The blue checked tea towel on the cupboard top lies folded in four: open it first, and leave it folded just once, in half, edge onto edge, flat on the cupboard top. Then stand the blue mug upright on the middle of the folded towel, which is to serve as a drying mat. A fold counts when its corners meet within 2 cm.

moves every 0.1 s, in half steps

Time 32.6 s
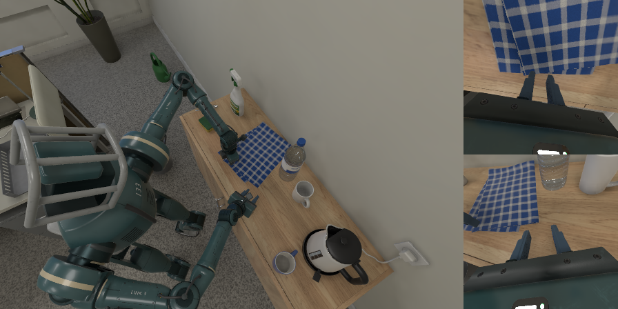C561 R517748334549562562578500438042e461691236 L492753379499600503544503410024e445669429

R479494476497500503500 L528498483501510499500
R480494475496500501500 L530498479501510499500
R480492475497500503500 L528498477500510500500
R479492476497502503500 L528498480500510500500
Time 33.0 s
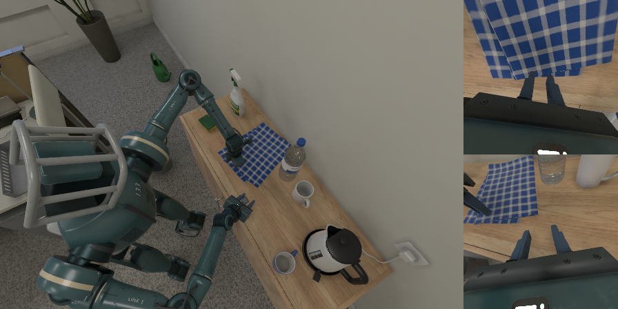C561 R513746329548564560578500438042e460689229 L498753375499600504537504407024e455661422

R476490470496502504508 L534498477501512499511
R456484445492502506500e489468449 L561496459503522500500
R439476425490502507500 L586494439504532501517
R458484446 L595496428504536501500
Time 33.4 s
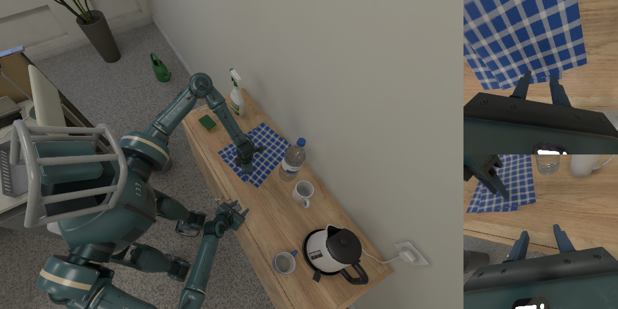C561 R505743319547568556577500436050e457684218 L508752368499600506524506403039e469654409

R486494483 L589498428503534500500
R499500501499500501500 L571506435500520500500
L548510443
L524508465
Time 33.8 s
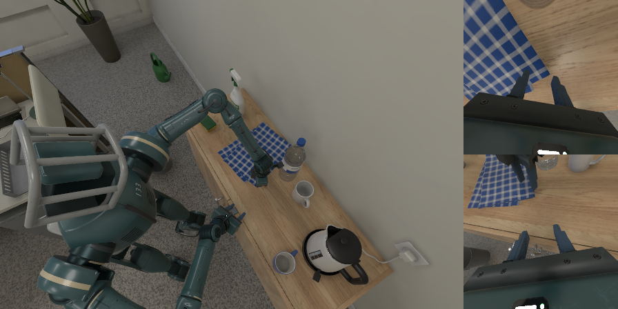C561 R501741315546570555577500436050e456683216 L526753352499600507505507400045e482656391

hold
hold
hold
hold
hold
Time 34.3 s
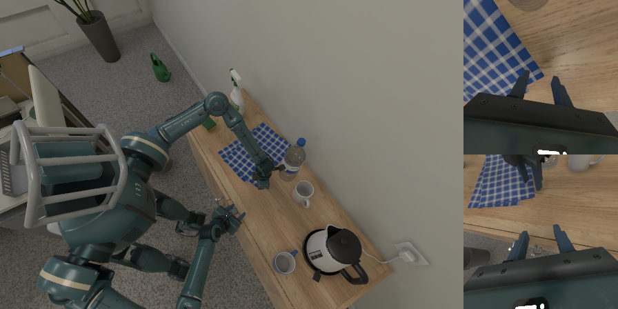C561 R501741315546570555577500436050e456683216 L527754350499600507505507400045e483656390

L500500503
hold
L500500503
hold
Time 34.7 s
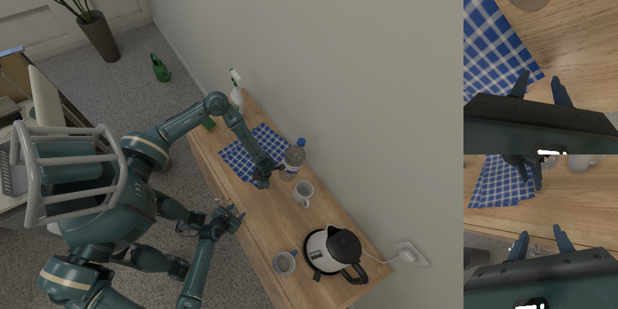C561 R501741315546570555577500436050e456683216 L527754351500600507505507400045e483656390

hold
hold
L496510499500500500496
L490520499500500500491
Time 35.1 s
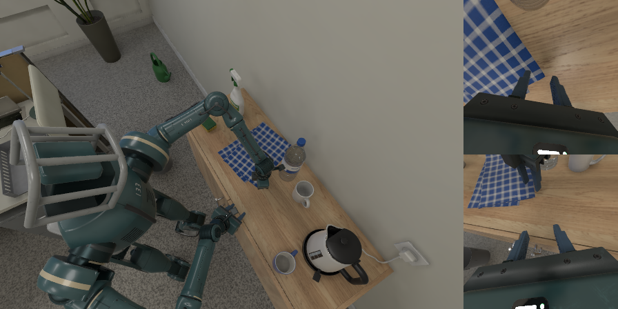C561 R501741315546570555577500436050e456683216 L526755350500600507505507400037e483656390

L489526500
L489526500500502500495
L490524499e506496486
L490522499e506492483
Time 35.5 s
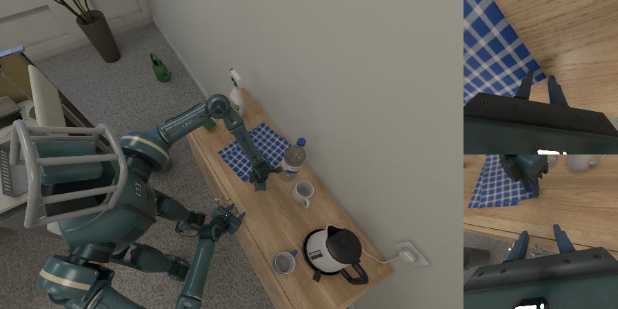C561 R501741315546570555577500436050e456683216 L524761350499600507504507400031e484657389

L494514500
hold
hold
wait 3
L500500497
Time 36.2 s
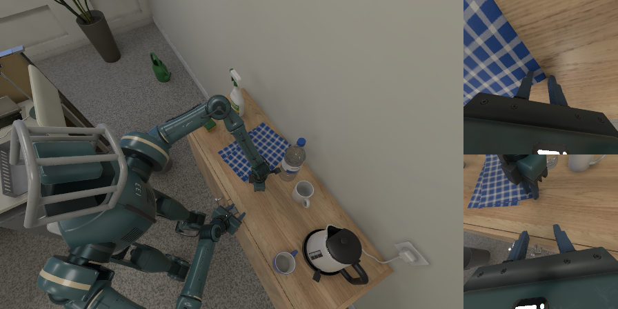C561 R501742315546570555577500436050e456683216 L523762350499600507505507400031e485657388

hold
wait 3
L500502500
L500504500
L500506500
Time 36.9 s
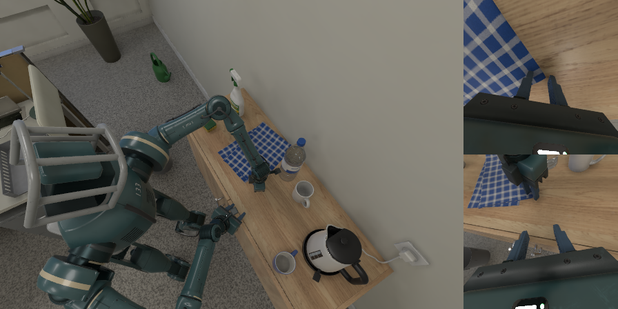C561 R501741315546570555577500436050e456683216 L523762350499600507505507400031e485658387

L500506500
L501506501
hold
hold
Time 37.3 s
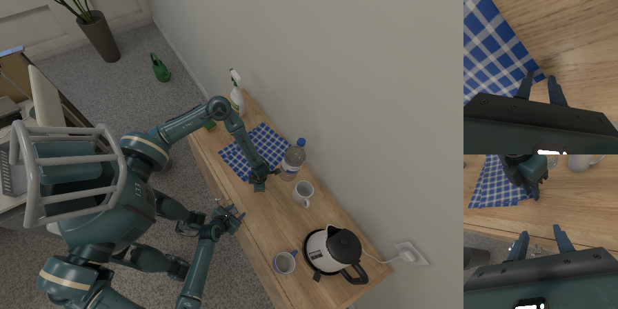C561 R501741315546570555577500436050e456683216 L523763350499600507504507400031e485658387

L501504501501498499494e503486483
L500504503501498499488
L501504504
L500504506500500500493
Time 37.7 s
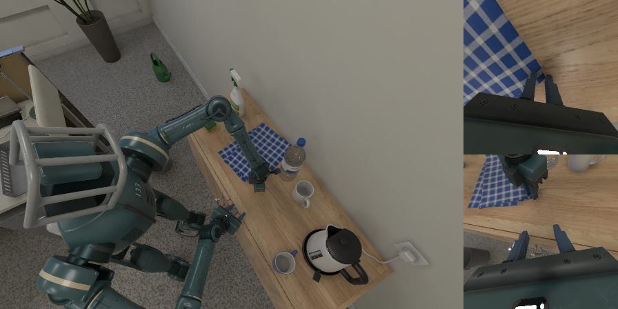C561 R501741315546570555577500436050e456683216 L523763350500600508505508400019e485656385

hold
L499506501500500500496
hold
L500506503
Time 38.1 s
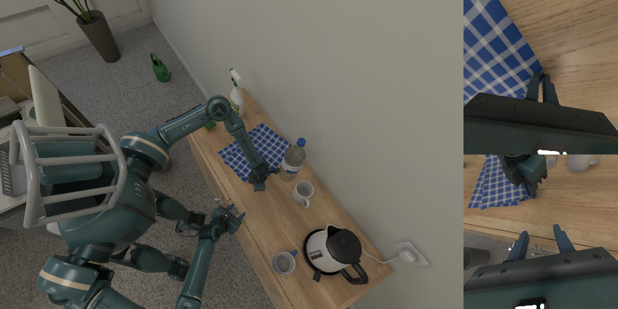C561 R501741315546570555577500436050e456683216 L523763351500600508505508400009e485656386

L499506504
L499506504
L499506504500500500495
L499506504
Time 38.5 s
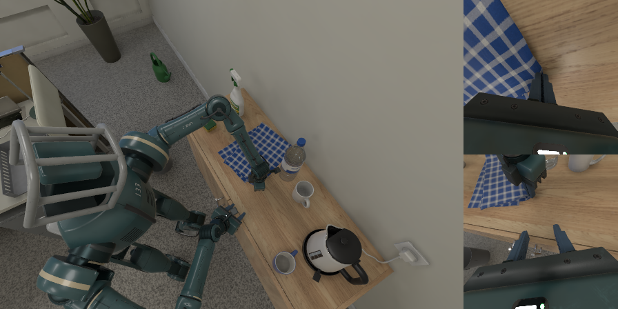C561 R501741315546570555577500436050e456683216 L523763351500600508505508400003e485656386

L499506504
L500504506
L499500504
L499494504
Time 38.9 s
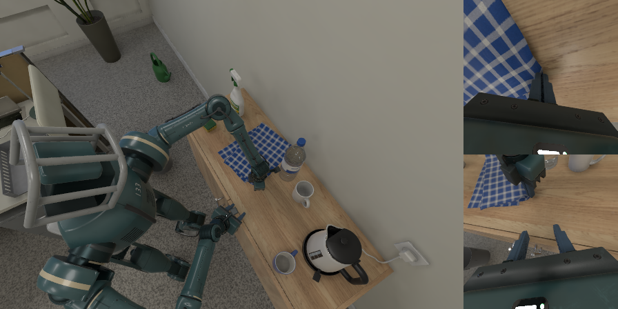C561 R501742315546570555577500436050e456683216 L523763352500600508505508400002e485656386

L499478501
L500464500
L500474500
L500492500
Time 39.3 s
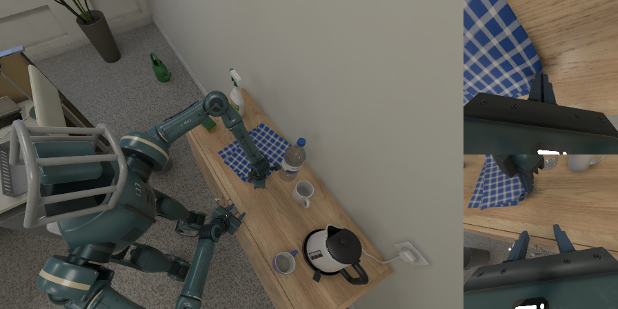C561 R501741315546570555577500436050e456683216 L523758352500600508505508400002e483653388

hold
hold
L499478516496516499500
R503502503 L497458534492530497500
R508504517 L496452541490534496500
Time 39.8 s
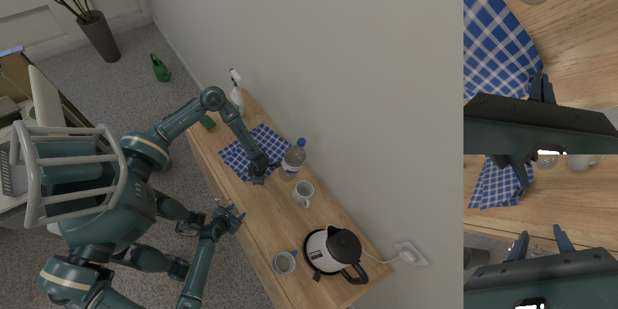C561 R502742315546570555577500436050e456683216 L523753356502600504494504400002e479651395

R516506533501498499500 L497452540490534496500
R525510554504496499500 L499452538490534496500
R534514574504494499500e520514568 L497452540492536497500
R540516582503494497500e520512582 L494454540492536497500
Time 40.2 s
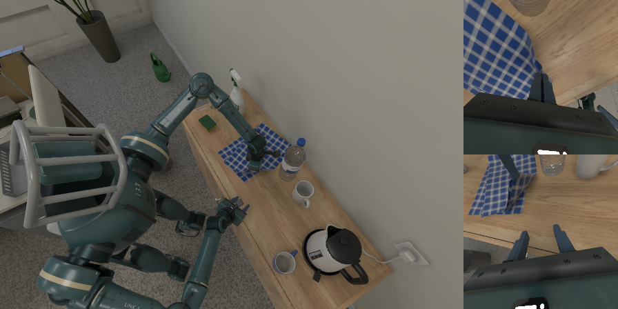C561 R506743324545569557578501438050e459686227 L522743363506600496471498404002e468651409

R540516582504496496500e516512586 L490456541490534496500
R538516581504496496500 L484460547492534494500
R535516581504494496500 L477464551493534493500
R523518574 L467470555493534490500
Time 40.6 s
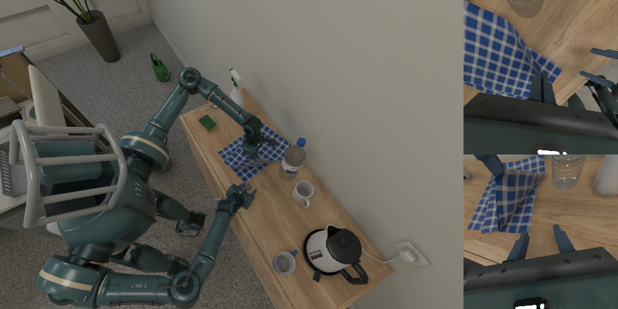C561 R516747345544565562581501442050e462689246 L519732375508599486444493417002e454658422

R507520566501498499500 L460474557494534489500
R490524558 L459476555494534489500
R480526548 L459478555493532490500e436656516
R484516527 L458480557493532490500e445620499
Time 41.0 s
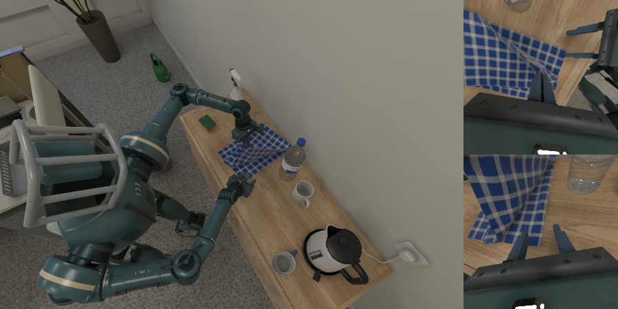C561 R515753358544565562582501442050e460694259 L511726387514596477424495435002e438689431

R494504508 L456478561496532490500
L472484540499520493500
hold
hold
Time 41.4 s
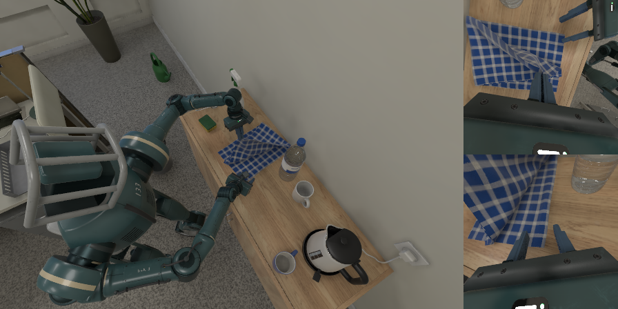C561 R514753359544565562582500442050e460695260 L505723396515595473415499447002e431702430

L500500500
hold
hold
hold
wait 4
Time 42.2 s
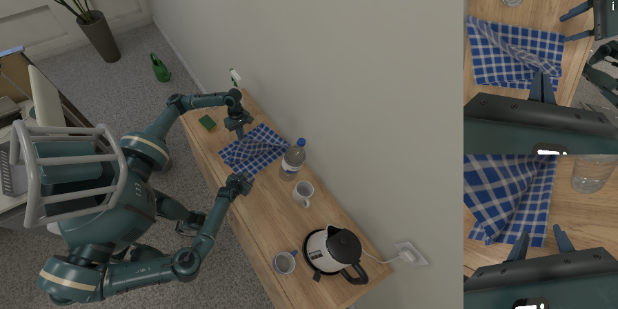C561 R514753359544565562582500442050e460695260 L505723396515595474415499447002e431701430

R500502500500500500493
R500510500501500501500
R497520500504500504491
R496524501504500504500
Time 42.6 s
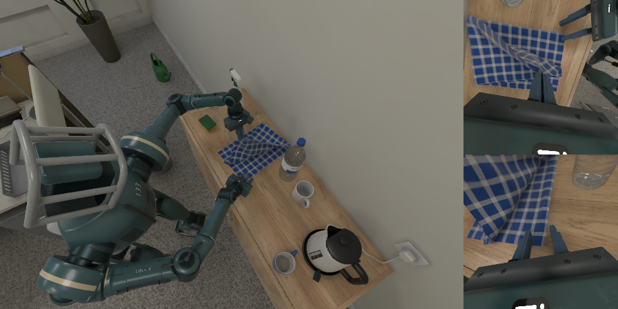C561 R514756359543564564582503442036e459696260 L505723396515595474415499447002e431701430

R499524501503500506493
R497522503504500507500e496506507
R497520500504500504500
R499514499
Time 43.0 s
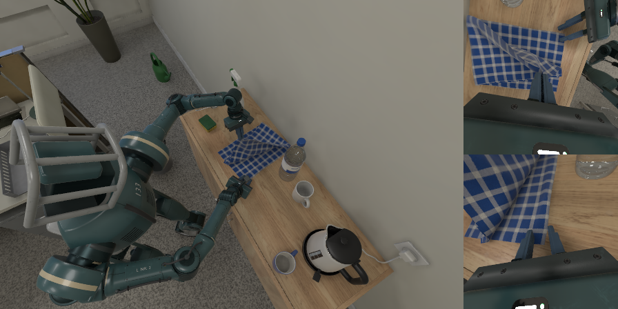C561 R513761359540564565581508443029e458699262 L505723396515595474415499447002e431701430

R500506500501500501500
R500502500
hold
hold
R500504500
hold
R500506500
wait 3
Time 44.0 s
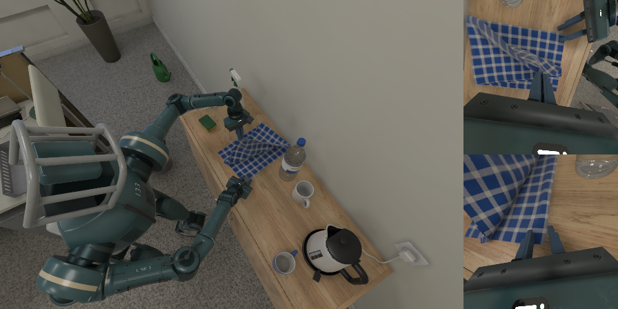C561 R513761359540564566582508443029e458699262 L505723396515595474415499447002e431701430

hold
R500506500499500501494
R499508501499500501488
hold
R496508501499500501483
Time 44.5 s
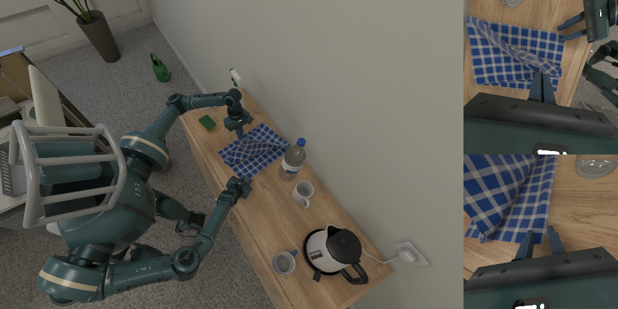C561 R513761359540564566581508443028e458699262 L505723396515595474415499447002e431701430

R494508503
R496506501499500501491
R499508499497500500496
R500508500497500500495
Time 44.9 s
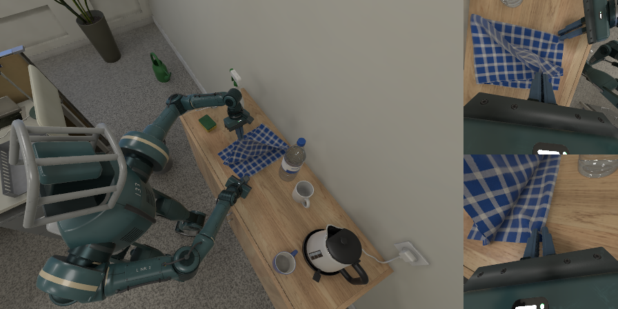C561 R512761360540564566582509443008e458699262 L505723396515595474415499447002e431701430

R499508499
R497508500
hold
R496508501
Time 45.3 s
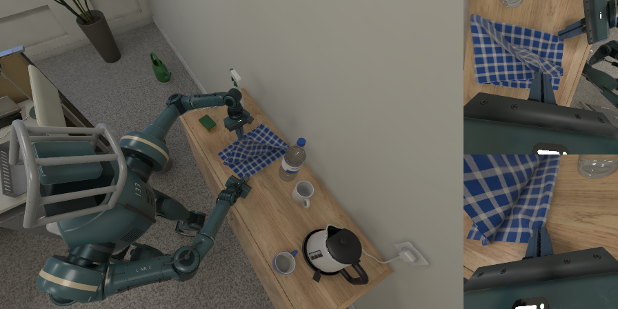C561 R512761360540564566582508443004e458699262 L505723396515595474415499447002e431701430

hold
R494508503
R494504503
R496496501
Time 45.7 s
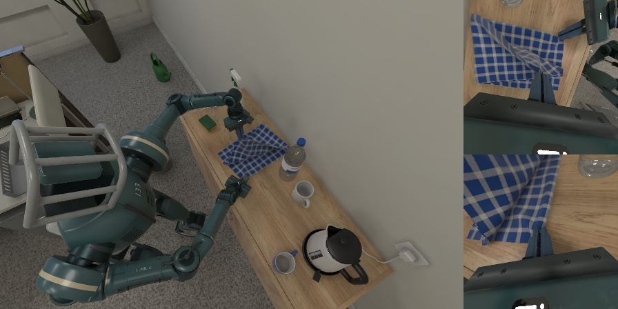C561 R512761360540564566582508443003e458699262 L505723396515595474415499447002e431701430

R501480496
R503466492
R501474493
hold
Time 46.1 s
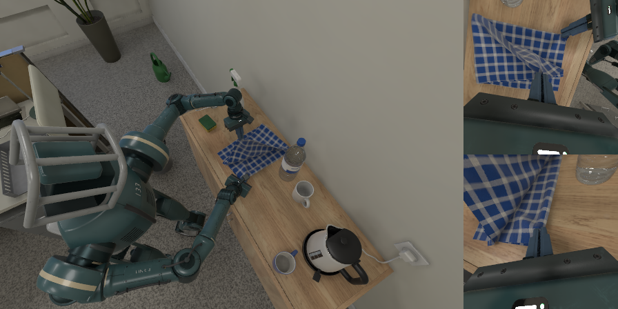C561 R512756359540564566582508443002e459696260 L505723396515595474415499447002e431701430

hold
hold
hold
R501458493494500492500 L489484523500502500500
R504416484489498483500 L477468548503504500500e489500503
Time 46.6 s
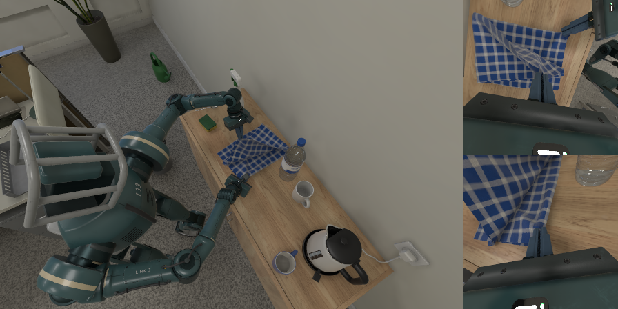C561 R512752359541564564582505443002e460694258 L504722398515595474415499447002e431702430

R503400480486498480500 L472462557504504501500e483484508
R501402482484498479500 L476464555506504503500e484476510
R503402483484498479500 L477464554504504501500e486476508
R506404483486500480500 L475464554504504501500e483476508
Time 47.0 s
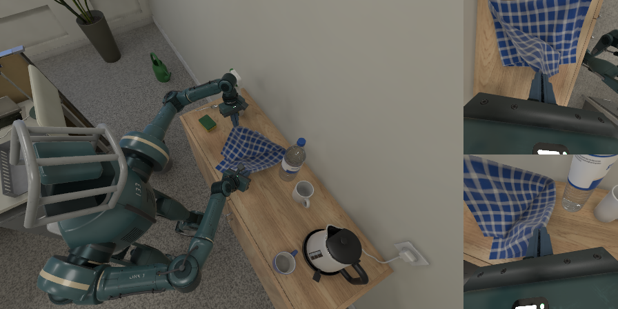C561 R513733355549564559582488444002e462678254 L499715409513596476414499449002e427698432

R510410479487500479500 L476466552504504501500e483474508
R518422473486498477500 L480472548504504501500e487476507
R533440465484494476500 L484478544e493486504
R547458456484492473500 L487482541e494490503
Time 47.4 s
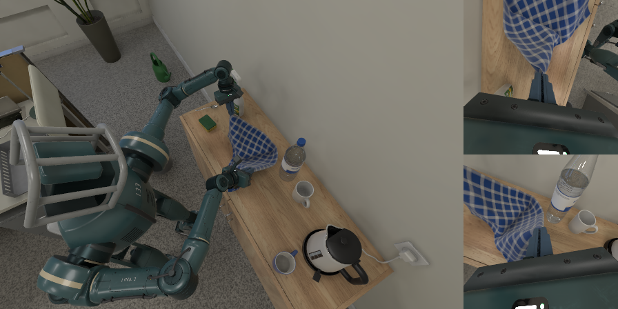C561 R517712348560561552579465449002e461665250 L494707421512597478412500452002e424694433

R555472450486492472500 L492486537e494486503
R561476448487492470500 L494488534e494486503
R562480446484492470500 L493490533e494486503
R561480448484492470500 L493492533e493480504
